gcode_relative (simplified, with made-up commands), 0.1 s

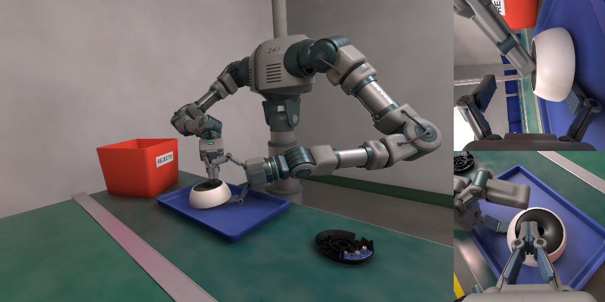R 443 145 67, 43 70 -57, 85 -52 0, 0. L 449 172 62, 76 -62 -20, -15 14 -98, 96. Camera 768 681 264, -56 -80 -19, -81 58 -6

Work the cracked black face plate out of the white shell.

T1 G91 G1 X0.7 Y-1.4 Z0.0
T2 G91 G1 X0.0 Y0.3 Z0.0 A0.0 B0.0 C0.0 S95.5
